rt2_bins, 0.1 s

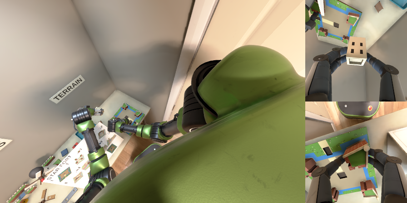R 427 -15 873, -1 2 -100, -16 99 2, 45, tips 0 -31 145, 12 31 147, -12 31 147. L 595 86 1096, 28 -40 -87, 80 61 -2, 35, tips 0 26 145, 12 -26 146, -12 -26 146. Base. Camera 85 -41 1809, 38 -31 -87, -62 -78 0

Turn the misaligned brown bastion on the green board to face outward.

0 128 129 127 127 127 128 195 128 128 128 128 128 128 128 128 128 128 128 128 128 128 128 214 128 128 128 128 128 128 128 128 128 128 128 128
